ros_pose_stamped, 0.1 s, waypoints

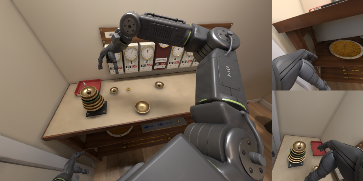R 497 -142 1090, -15 23 -96, 87 49 -2, 81, tips 13 -9 103, 20 87 105, 5 88 105, -8 34 55, -18 33 50. L 336 139 705, 1 -43 -90, -100 -6 1, 81, tips 13 10 103, 18 -89 104, 3 -89 105, -11 -90 102, -24 -88 86. Base. Head -33 44. Camera 120 -46 1312, 60 -39 -70, -55 -83 0
right_pose: {position: {x: 0.4970, y: -0.1415, z: 1.0897}, orientation: {x: -0.500, y: -0.855, z: -0.063, w: 0.123}}
right_gripper: {position: 0.0806}
right_thumb: {thumb_x: 0.0127, thumb_y: -0.0094, thumb_z: 0.1031}
right_index: {index_x: 0.0200, index_y: 0.0866, index_z: 0.1052}
right_middle: {middle_x: 0.0053, middle_y: 0.0884, middle_z: 0.1052}
right_ring: {ring_x: -0.0085, ring_y: 0.0342, ring_z: 0.0550}
right_little: {little_x: -0.0181, little_y: 0.0325, little_z: 0.0499}
left_pose: {position: {x: 0.3356, y: 0.1391, z: 0.7053}, orientation: {x: 0.710, y: -0.669, z: 0.154, w: 0.156}}
left_gripper: {position: 0.0806}
left_thumb: {thumb_x: 0.0126, thumb_y: 0.0103, thumb_z: 0.1033}
left_index: {index_x: 0.0177, index_y: -0.0890, index_z: 0.1043}
left_middle: {middle_x: 0.0034, middle_y: -0.0895, middle_z: 0.1053}
left_ring: {ring_x: -0.0106, ring_y: -0.0901, ring_z: 0.1021}
left_little: {little_x: -0.0237, little_y: -0.0879, little_z: 0.0857}
base: {forward: 0.0000, left: 0.0000, turn_left: 0.000}
head: {pan: -0.585, tilt: 0.773}

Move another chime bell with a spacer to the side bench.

right_pose: {position: {x: 0.5042, y: -0.0741, z: 1.1041}, orientation: {x: -0.454, y: -0.878, z: -0.065, w: 0.135}}
right_thumb: {thumb_x: 0.0126, thumb_y: -0.0094, thumb_z: 0.1031}
right_index: {index_x: 0.0203, index_y: 0.0883, index_z: 0.1042}
right_middle: {middle_x: 0.0053, middle_y: 0.0886, middle_z: 0.1052}
right_ring: {ring_x: -0.0085, ring_y: 0.0341, ring_z: 0.0543}
right_little: {little_x: -0.0175, little_y: 0.0328, little_z: 0.0494}
left_pose: {position: {x: 0.3356, y: 0.1389, z: 0.7054}, orientation: {x: 0.710, y: -0.670, z: 0.155, w: 0.156}}
base: {forward: 0.0003, left: 0.0000, turn_left: 0.000}
head: {pan: -0.576, tilt: 0.771}
